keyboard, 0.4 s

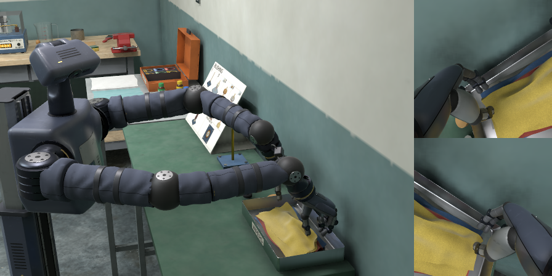R 276 773 1232, -8 100 3, 97 7 23, 25, tips 15 27 124, 23 67 125, 6 67 125, -10 40 66, -21 39 60. L 227 767 1416, -12 99 -8, -96 -14 -23, 33, tips 15 -22 125, 24 -71 126, 6 -71 126, -10 -40 66, -22 -39 59. Base. Camera 843, -1 37 93, 100 2 0

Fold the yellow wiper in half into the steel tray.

R> a1 r16 s3 l1 x1
